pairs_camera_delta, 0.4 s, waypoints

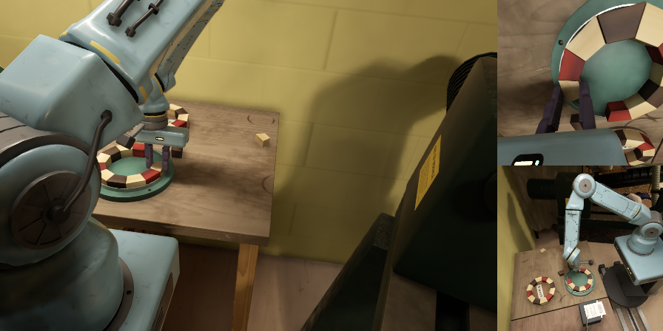R -215 -6 793, -10 90 43, -99 -13 4, 24. Camera 513, 8 -81 -58

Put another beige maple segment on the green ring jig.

position x=+0 y=+0 z=+0 grip=+11
